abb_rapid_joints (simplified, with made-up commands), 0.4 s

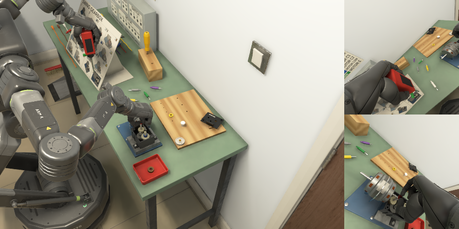R joints 53 88 -67 134 44 -57 59, 376 -346 96, 1 -4 -100, 100 -1 1, 1, tips 18 34 107, 19 56 108, 6 44 64, -10 42 58, -22 41 52. L joints 117 21 -85 132 80 -92 101, 320 0 284, 0 1 -100, -98 17 0, 36, tips 15 -19 124, 21 -70 125, 4 -70 125, -13 -68 121, -27 -67 109. Torso joints 286. Base. Camera 47 -1082 992, 37 58 -72, 86 -51 3
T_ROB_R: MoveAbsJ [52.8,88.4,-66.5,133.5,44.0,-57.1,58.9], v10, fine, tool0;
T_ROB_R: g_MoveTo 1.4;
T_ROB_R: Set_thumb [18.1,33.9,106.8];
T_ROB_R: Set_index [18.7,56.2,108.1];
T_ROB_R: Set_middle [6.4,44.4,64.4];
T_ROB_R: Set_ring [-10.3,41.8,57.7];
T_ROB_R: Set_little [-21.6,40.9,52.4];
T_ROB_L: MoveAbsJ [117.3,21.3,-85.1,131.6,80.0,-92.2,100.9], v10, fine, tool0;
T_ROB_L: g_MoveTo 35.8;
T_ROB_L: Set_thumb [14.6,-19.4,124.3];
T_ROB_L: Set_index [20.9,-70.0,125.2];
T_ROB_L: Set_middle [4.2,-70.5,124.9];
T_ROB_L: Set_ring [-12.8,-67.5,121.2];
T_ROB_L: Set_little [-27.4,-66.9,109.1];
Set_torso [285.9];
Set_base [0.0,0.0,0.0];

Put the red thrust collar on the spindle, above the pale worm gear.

T_ROB_R: MoveAbsJ [52.0,88.2,-67.1,133.2,42.7,-56.4,59.6], v20, fine, tool0;
T_ROB_R: g_MoveTo 0.0;
T_ROB_R: Set_thumb [18.6,38.2,105.1];
T_ROB_R: Set_index [19.5,51.8,105.9];
T_ROB_R: Set_middle [6.4,43.9,65.1];
T_ROB_R: Set_ring [-10.4,41.9,57.6];
T_ROB_R: Set_little [-21.0,40.2,53.0];
T_ROB_L: MoveAbsJ [117.4,21.3,-85.0,131.5,80.2,-92.2,100.8], v10, fine, tool0;
T_ROB_L: g_MoveTo 20.6;
T_ROB_L: Set_thumb [17.0,-58.3,110.8];
T_ROB_L: Set_index [20.2,-48.5,118.2];
T_ROB_L: Set_middle [4.9,-58.3,120.8];
T_ROB_L: Set_ring [-11.8,-61.8,119.5];
T_ROB_L: Set_little [-27.3,-66.8,109.1];
Set_base [0.0,0.1,0.0];
